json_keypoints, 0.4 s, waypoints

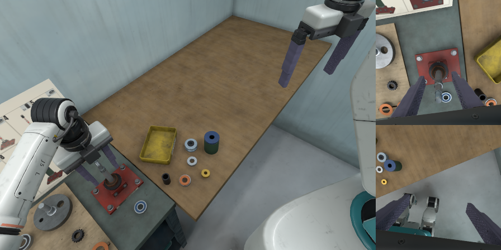R 410 -161 317, 0 0 -100, 0 -100 0, 128. L 432 428 120, 0 0 -100, 50 -87 0, 60. Base. Camera 95 249 658, 61 -16 -78, -31 -95 -6
{"right": {"points": [409.6, -161.0, 436.5, 409.6, -86.9, 316.6, 409.6, -234.9, 316.4]}, "left": {"points": [432.5, 427.1, 240.5, 452.0, 392.8, 120.3, 412.4, 462.3, 120.6]}, "base": [0.0, 0.0, 0.000]}

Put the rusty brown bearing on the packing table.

{"right": {"points": [409.5, -161.1, 436.5, 409.6, -87.0, 316.6, 409.6, -235.0, 316.4]}, "left": {"points": [431.8, 426.4, 194.4, 451.8, 391.9, 74.4, 412.1, 461.4, 74.5]}, "base": [-0.1, 0.0, 0.000]}
